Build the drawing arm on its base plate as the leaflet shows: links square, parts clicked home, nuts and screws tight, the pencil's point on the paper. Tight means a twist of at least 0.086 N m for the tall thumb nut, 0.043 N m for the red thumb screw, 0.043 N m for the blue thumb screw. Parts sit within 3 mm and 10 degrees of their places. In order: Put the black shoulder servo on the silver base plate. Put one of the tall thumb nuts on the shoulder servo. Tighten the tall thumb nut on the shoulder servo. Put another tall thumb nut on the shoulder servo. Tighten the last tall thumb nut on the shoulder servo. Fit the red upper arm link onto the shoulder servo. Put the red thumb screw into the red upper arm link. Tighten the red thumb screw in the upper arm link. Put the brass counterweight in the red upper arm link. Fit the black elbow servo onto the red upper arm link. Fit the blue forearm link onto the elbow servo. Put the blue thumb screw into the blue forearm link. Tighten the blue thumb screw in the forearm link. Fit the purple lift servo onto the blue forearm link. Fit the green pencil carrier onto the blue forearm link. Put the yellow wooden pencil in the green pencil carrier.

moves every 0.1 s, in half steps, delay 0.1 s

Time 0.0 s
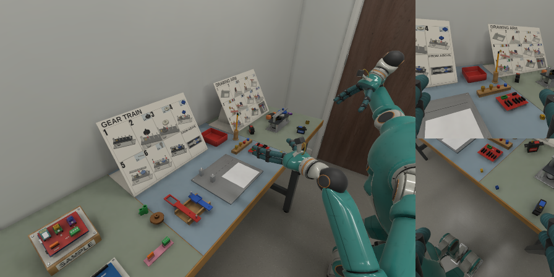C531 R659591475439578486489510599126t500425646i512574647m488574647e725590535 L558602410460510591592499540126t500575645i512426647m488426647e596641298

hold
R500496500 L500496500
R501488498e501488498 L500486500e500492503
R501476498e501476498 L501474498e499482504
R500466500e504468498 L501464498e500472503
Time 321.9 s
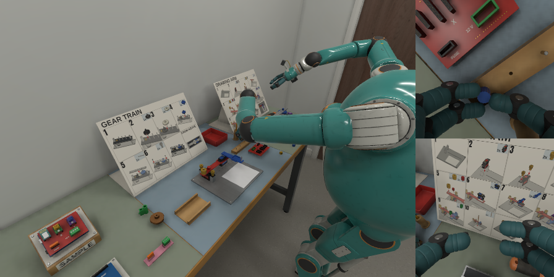C531 R587589536428564526533499594030t500476629i512523631m488523631e703539525 L550642488507600501401507484006t500513630i512488631m488493631e539588413

Lt500498499i500504499
hold
hold
hold
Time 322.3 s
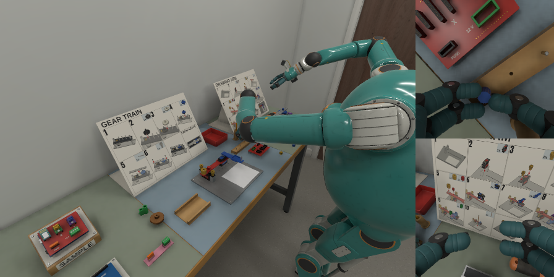C531 R587589536427564526533499594030t500476629i512523631m488523631e703539525 L550642488507600501401507484005t500512629i512489631m488493630e539588413

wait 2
L498476499507496501500t500498499i500504498
L495450496514488502500
L487434481526476504500t500497499i500505498m500501500
L479432460537466503500
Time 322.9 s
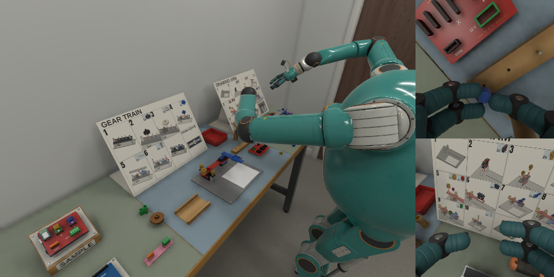C531 R587589536427564526533499594030t500476629i512523631m488523631e703539525 L550637488506600507402507481004t500512629i512489631m488493630e536587410

L463436439537458500500i500505497
L452442424531454498500t500496498m500501499
L447450417519454493500i500506496m500502499
L444460415508454491500
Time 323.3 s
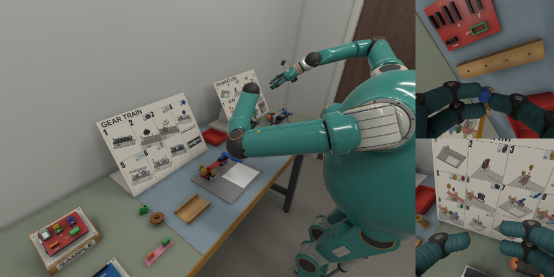C531 R587589536427564526533499594030t500476629i512523631m488523631e703539525 L542622476498594533412514455004t500512629i512489632m488494630e524589387

L443470413502454489500i500507496
L440480411499454489500t500495497
L439492412488454487500t500495498m500501500
L440502416476454482500
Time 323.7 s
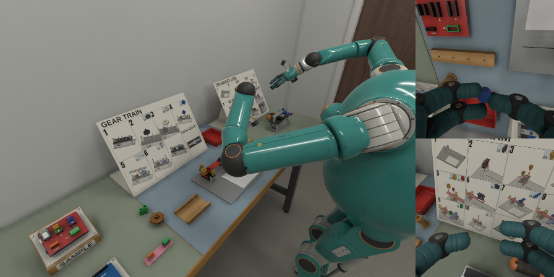C531 R587589536427564526533499594030t500476629i512523631m488523631e703539525 L527615454492594535438523425003t500512629i512489631m488496629e519587364

L445510426469458481500
L453514435466466481500
L464518453473476485500
L477522469484484491500e498488493
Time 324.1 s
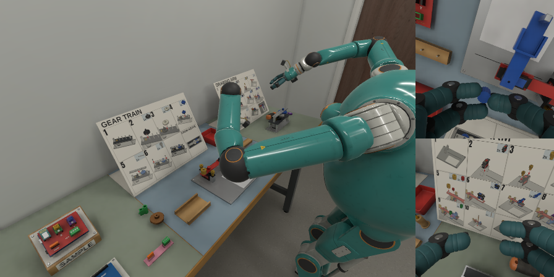C531 R587589536427564526533499594030t500476629i512523631m488523631e703539525 L517617439498599514463512408002t500512630i512488632m488496629e519584360

L490516484491492495500e497488495
hold
hold
hold
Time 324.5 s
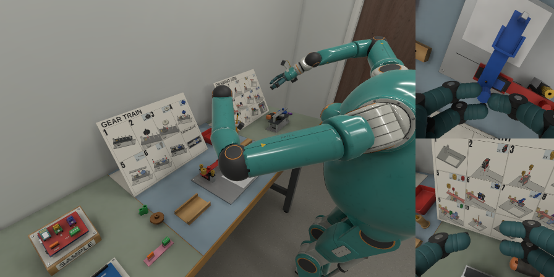C531 R587589536428564526533499594030t500476629i512523631m488523631e703539526 L514620435502600506471507405002t500512630i512488632m488496629e518582359

hold
L500504500502500501500
L503508500
L503508500
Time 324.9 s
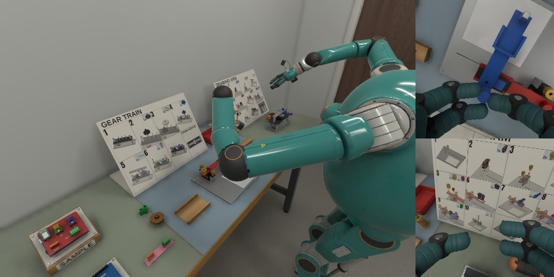C531 R587589536427564526533499594030t500476629i512523631m488523631e703539525 L514620435502600507470507405002t500512630i512488632m488496629e518583359

L501506498502500501500
L501508498
L501508498
L502506501
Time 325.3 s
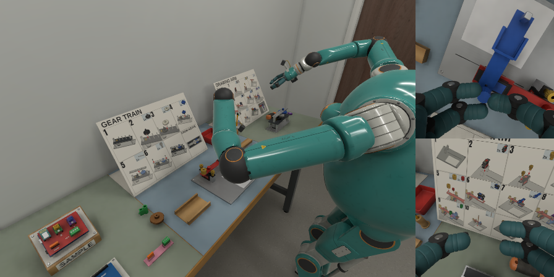C531 R587589536427564526533499594030t500476629i512523631m488523631e703539525 L515622435501600508470508405002t500512630i512488632m488496629e518583358

L502506501
L500506500
L500506500
L500506500
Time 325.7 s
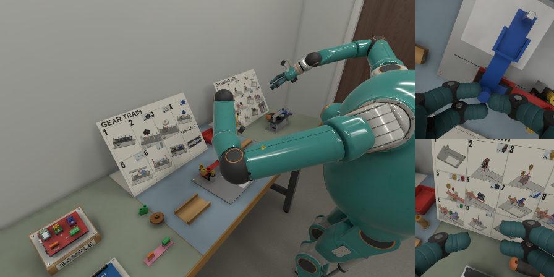C531 R587589536427564526533499594030t500476629i512523631m488523631e703539525 L515623435501600508470508405002t500512630i512488632m488496629e519584358

L500500500t500496498i500508495
hold
hold
hold
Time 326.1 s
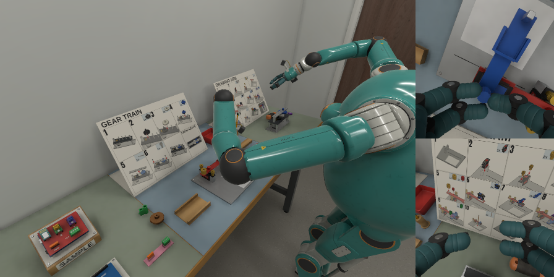C531 R587589536428564526533499594030t500476629i512523631m488523631e703539525 L515623435501600508470508405002t500512630i512488632m488496629e519584358

hold
hold
hold
L500498500
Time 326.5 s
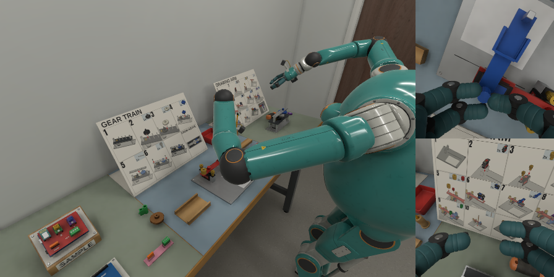C531 R587589536427564526533499594030t500476629i512523631m488523631e703539525 L515623435501600508470508405002t500512630i512488632m488496629e519584358

L500496500
L500494500
L500494500
hold
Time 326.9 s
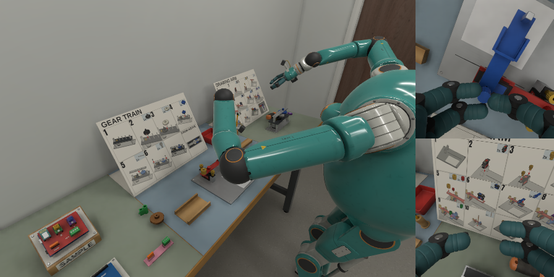C531 R587589536427564526533499594030t500476629i512523631m488523631e703539525 L515622435501600508470508405002t500512630i512488632m488496629e519584358

hold
L500496500
L501494498
L501494498
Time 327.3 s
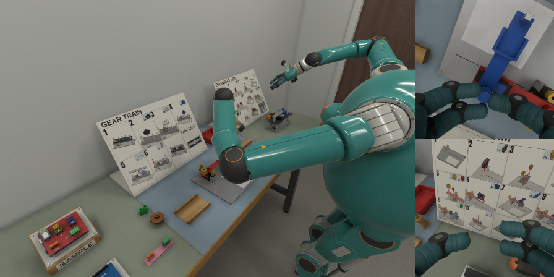C531 R587589536428564526533499594030t500476629i512523631m488523631e703539525 L515622435501600508470508405002t500512630i512488632m488496629e518583358

L500498500
hold
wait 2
L500502500
L500506500
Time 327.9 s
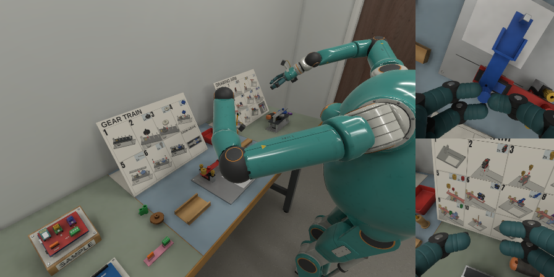C531 R587589536428564526533499594030t500476629i512523631m488523631e703539525 L515621435501600508470508405002t500512630i512488632m488496629e518583358

L500508500500500497500
L500508500
L500506500
L500506500
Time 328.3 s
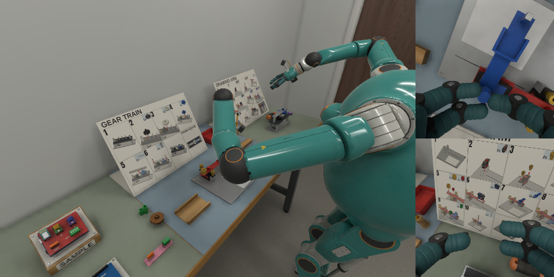C531 R587589536428564526533499594030t500476629i512523631m488523631e703539525 L515623435502600508471508405002t500512630i512488632m488496629e519584358

L500506500
L500506500
L500500500
hold
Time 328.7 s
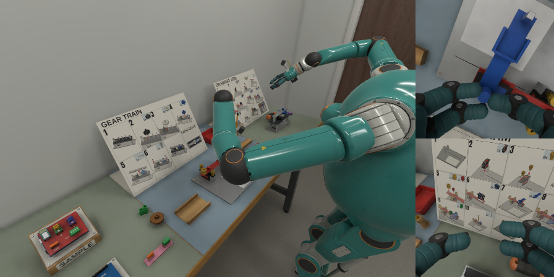C531 R587589536428564526533499594030t500476629i512523631m488523631e703539525 L515624435502600507471508405002t500512630i512489631m488496629e519584358

hold
hold
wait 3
L500498500t500496499i500509495
L500494500
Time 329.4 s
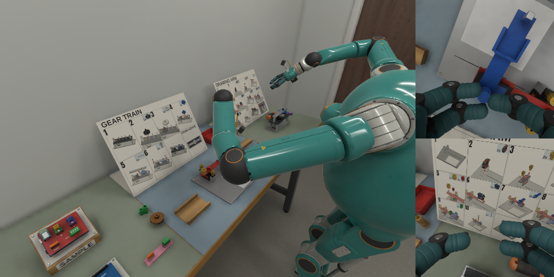C531 R587589536427564526533499594030t500476629i512523631m488523631e703539525 L515623435502600508471508405002t500512630i512489631m488496629e519584358

L500494500
L500494500
hold
hold
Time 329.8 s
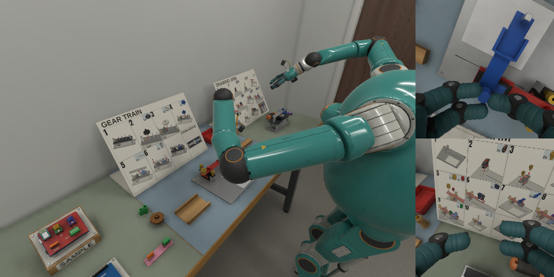C531 R587589536427564526533499594030t500476629i512523631m488523631e703539525 L515622435502600508471508405002t500512630i512489632m488496629e518584358

hold
hold
L500502500502500501500
L499504502
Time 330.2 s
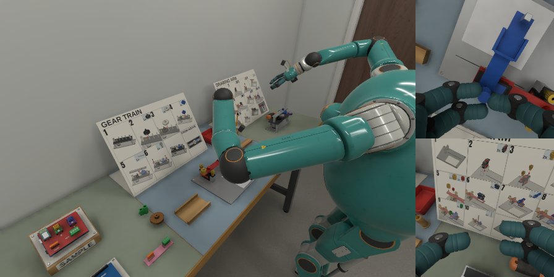C531 R587589536427564526533499594030t500476629i512523631m488523631e703539525 L515622435502600508470508405002t500511630i512489632m488496629e519584358

L497506500
L500506500
L500506500
L500506500
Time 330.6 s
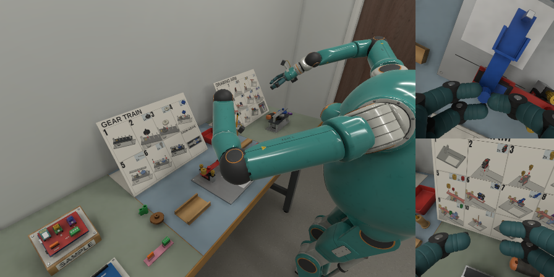C531 R587589536427564526533499594030t500476629i512523631m488523631e703539525 L515623435502600508470508405002t500511630i512489632m488496629e519584358

L500508500
L500498500
hold
hold
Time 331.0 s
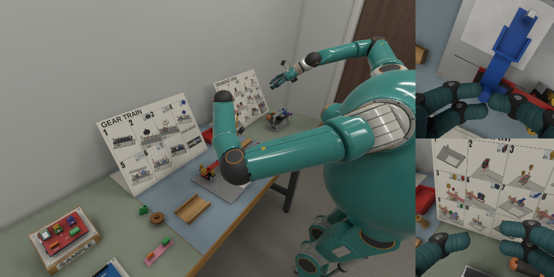C531 R587589536428564526533499594030t500476629i512523631m488523631e703539525 L515623435502600508470508405002t500512630i512489632m488496629e519584358

hold
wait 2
L500498500
L500496500
L500494500
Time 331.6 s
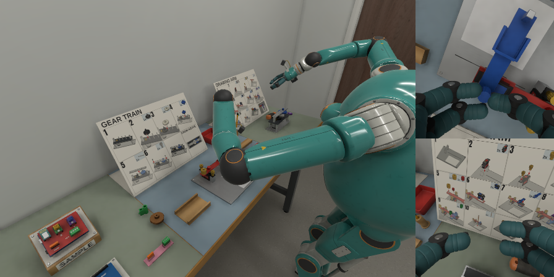C531 R587589536427564526533499594030t500476629i512523631m488523631e703539525 L515623435502600508470508405002t500512630i512489632m488496629e519584358

L500494500
L500496500
L500498500
hold
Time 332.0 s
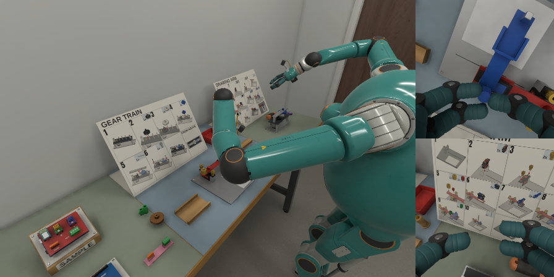C531 R587589536427564526533499594030t500476629i512523631m488523631e703539525 L515622435502600508470508405002t500512630i512489632m488496629e519584358

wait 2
L501502498499500502500
L504504498
L503504500
L500506500
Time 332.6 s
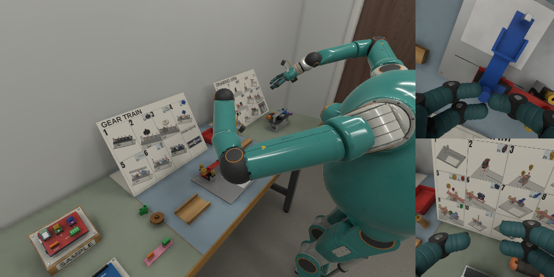C531 R587589536427564526533499594030t500476629i512523631m488523631e703539525 L515623435501600508470508405002t500512630i512489632m488496629e519584358

L500506500
L500506500
L500500500
hold
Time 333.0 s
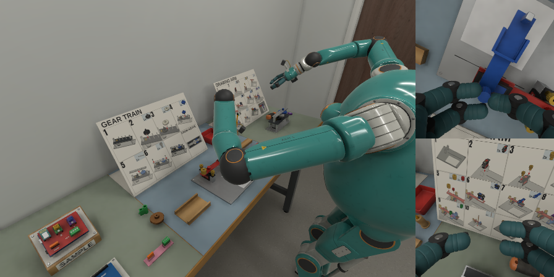C531 R587589536427564526533499594030t500476629i512523631m488523631e703539525 L515623435501600508470508405002t500512630i512489631m488496629e519584358

hold
hold
hold
hold
hold
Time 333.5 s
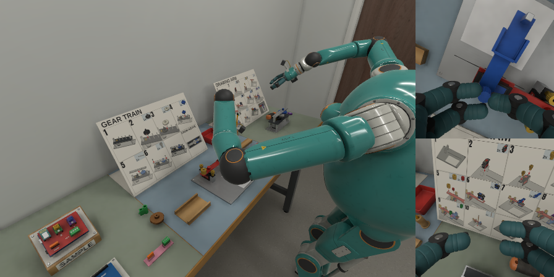C531 R587589536427564526533499594030t500476629i512523631m488523631e703539525 L515623435501600508470508405002t500512630i512489632m488496629e519584358

L500496500
L500494500
L500494500
L500496500
hold
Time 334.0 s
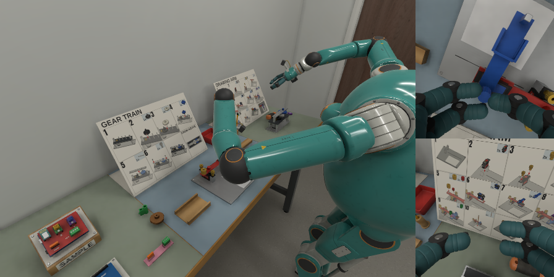C531 R587589536427564526533499594030t500476629i512523631m488523631e703539525 L515622435501600508470508405002t500512630i512489632m488496629e519584358

hold
hold
L500498500
hold
L499498502
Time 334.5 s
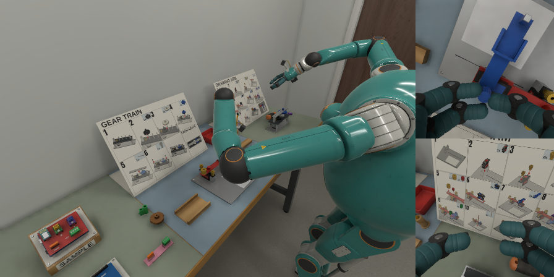C531 R587589536427564526533499594030t500476629i512523631m488523631e703539525 L515622435501600508470508405002t500512630i512489632m488496629e518583358

hold
hold
hold
L500502500501500498500
L500506500
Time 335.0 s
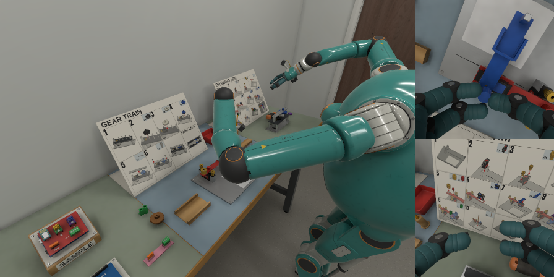C531 R587589536427564526533499594030t500476629i512523631m488523631e703539525 L515622435501600508470508405002t500512630i512489632m488496629e518583358

L500508500
L500508500
L500506500
L500506500
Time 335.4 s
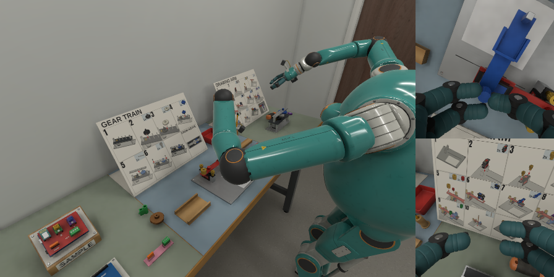C531 R587589536427564526533499594030t500476629i512523631m488523631e703539525 L515623435502600508471508405002t500512630i512489632m488496629e519584358

L500506500
L500500500
hold
hold
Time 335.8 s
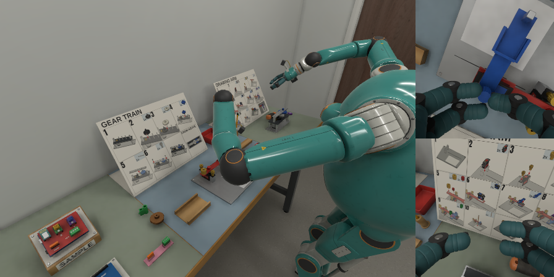C531 R587589536428564526533499594030t500476629i512523631m488523631e703539525 L515623435502600508470508405002t500512630i512489632m488496629e519584358

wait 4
L500498500
L500496500
L500494500
L500494500
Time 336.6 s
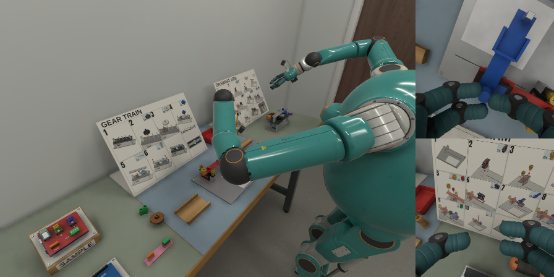C531 R587589536427564526533499594030t500476629i512523631m488523631e703539525 L515623435502600508470508405002t500512630i512489632m488496629e519584358

L500496500
hold
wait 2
L500502500
L500504500
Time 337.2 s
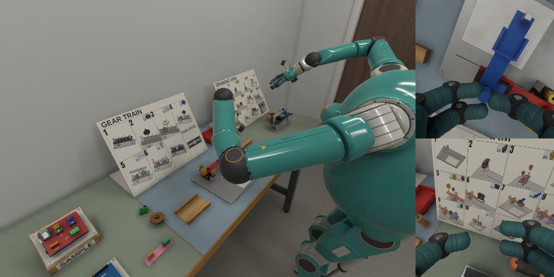C531 R587589536427564526533499594030t500476629i512523631m488523631e703539525 L515622435502600508471508405002t500512630i512489632m488496629e519584358

L500506500
L500506500
L500506500
L500506500
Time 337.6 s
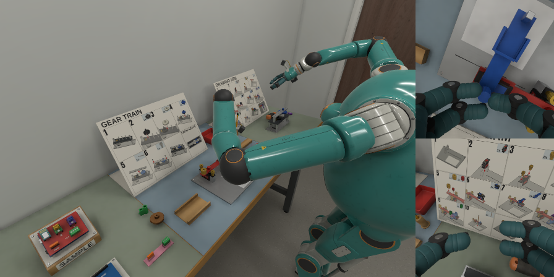C531 R587589536427564526533499594030t500476629i512523631m488523631e703539525 L515623435502600508471508405002t500512630i512489632m488496629e519584358

L500506500
L500506500
L500506500
L500504500
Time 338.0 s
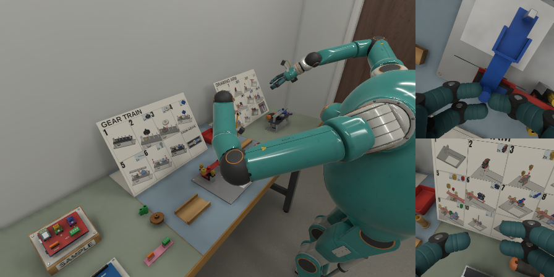C531 R587589536427564526533499594030t500476629i512523631m488523631e703539525 L515625435502600508470508405002t500512630i512489632m488496629e519585357

L500504500
L500500500
hold
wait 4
L500500503499546504500
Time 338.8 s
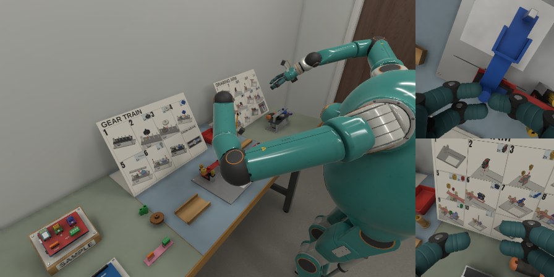C531 R587589536427564526533499594030t500476629i512523631m488523631e703539525 L515625435502600508470508405002t500512630i512489632m488496629e519585357

L502500504499592507500
L503500503499606507500
L503500503499608507500
L503500503499610507500
